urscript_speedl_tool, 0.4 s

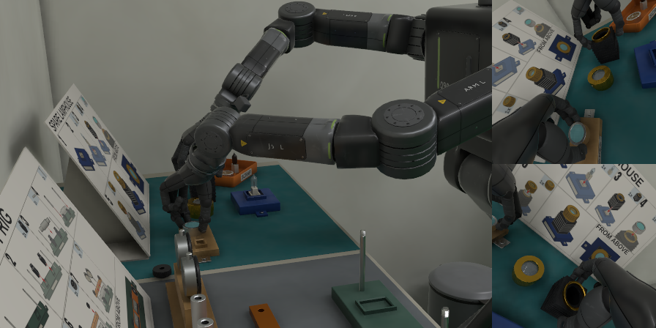R -117 408 1297, 0 100 0, -98 0 -19, 61, tips 15 8 125, 24 83 125, 7 84 125, -10 40 66, -21 39 59. L -120 436 1073, 0 100 0, 73 0 -68, 36, tips 15 -21 124, 24 -71 125, 7 -73 126, -10 -40 66, -21 -39 60. Base. Camera 471, -1 29 96, 100 4 0

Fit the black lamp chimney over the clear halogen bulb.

speedl(in_tool([-0.001, 0.000, 0.004, 0.00, 0.00, 0.00]), a=5) # right
rq_move(121) # right
set_thumb([0.000, 0.013, 0.000]) # right
set_index([-0.003, -0.005, 0.000]) # right
set_middle([0.000, -0.009, 0.000]) # right
set_ring([0.000, 0.000, 0.000]) # right
set_little([0.000, 0.000, 0.000]) # right
speedl(in_tool([0.000, 0.001, 0.001, 0.00, 0.00, 0.00]), a=5) # left
rq_move(207) # left
set_thumb([0.000, -0.005, -0.002]) # left
set_index([-0.002, 0.002, -0.002]) # left
set_middle([0.000, 0.004, -0.003]) # left
set_ring([0.000, 0.000, 0.000]) # left
set_little([0.000, 0.000, 0.000]) # left
set_base([0.000, 0.000, 0.000])
